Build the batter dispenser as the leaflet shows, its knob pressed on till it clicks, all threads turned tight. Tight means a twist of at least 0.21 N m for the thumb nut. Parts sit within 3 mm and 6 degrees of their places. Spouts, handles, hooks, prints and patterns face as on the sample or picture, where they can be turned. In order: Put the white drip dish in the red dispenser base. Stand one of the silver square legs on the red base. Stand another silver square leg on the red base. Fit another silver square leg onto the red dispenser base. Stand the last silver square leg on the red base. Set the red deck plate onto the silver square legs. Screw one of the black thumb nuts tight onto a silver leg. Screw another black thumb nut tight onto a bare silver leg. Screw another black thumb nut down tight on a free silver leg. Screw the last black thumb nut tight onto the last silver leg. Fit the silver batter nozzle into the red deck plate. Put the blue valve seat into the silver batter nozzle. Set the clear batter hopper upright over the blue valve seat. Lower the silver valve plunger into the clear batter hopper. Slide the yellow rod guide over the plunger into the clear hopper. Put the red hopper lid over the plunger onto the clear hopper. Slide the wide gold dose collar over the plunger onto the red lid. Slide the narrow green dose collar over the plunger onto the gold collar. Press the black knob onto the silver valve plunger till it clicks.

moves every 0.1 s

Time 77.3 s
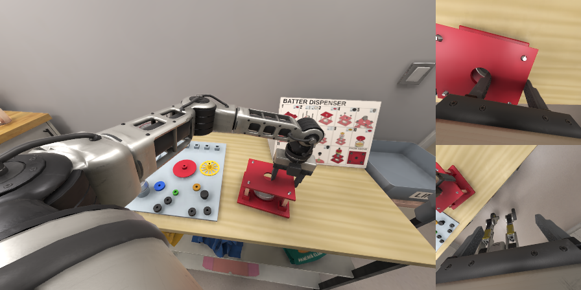C540 R584553260500600500578500437110e614509195 L558609325500600500595500468065e486543328 E539539

L499503500
L499500500
hold
hold
L500501500500500500517
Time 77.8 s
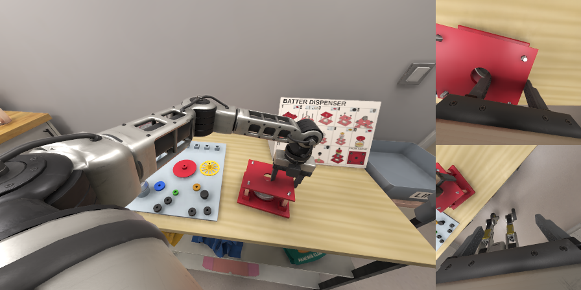C540 R584553260500600500578500437110e614509195 L558610325500600500595500468065e487544327 E539539

hold
hold
hold
L500496500
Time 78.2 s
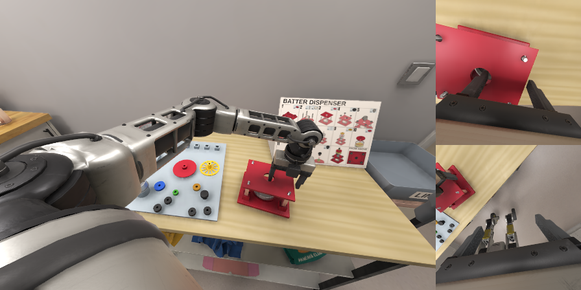C540 R584553260500600500578500437110e614509195 L558610325500600500595500468082e487544327 E539539

L500489500
L496483499500499500460
L490481497500497500460
L480482495500494500474
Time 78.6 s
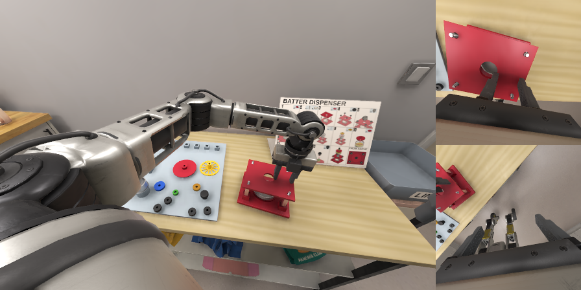C540 R584553260500600500578500437110e614509195 L556604325500600500596500470042e484541329 E539539

L465486492500490500500
L454491490500487500500
L451494488500485500500
L451496488499485501500
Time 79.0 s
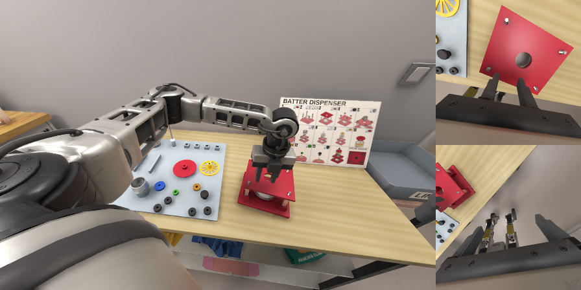C540 R584553260500600500578500437110e615509195 L535599320501600501600499491038e467539334 E539539

L450498488499485501500e454494503
L450500488499485500500e455496499
L450502488499486500500
L451506488499486501500
